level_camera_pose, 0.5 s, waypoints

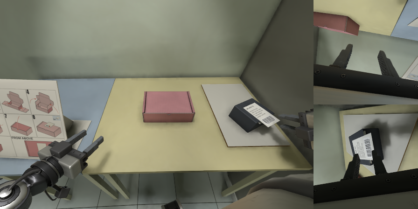R 459 373 280, 0 63 78, 29 74 -60, 29. L -219 384 224, 33 34 88, -94 0 35, 60. Base. Head -19 46. Camera 503, 0 71 70, 100 0 0
R615593320500563578529574440029 L445596306533534588406500535060 B500500500 E500500

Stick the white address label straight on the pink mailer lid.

R615601327500563578529574440016
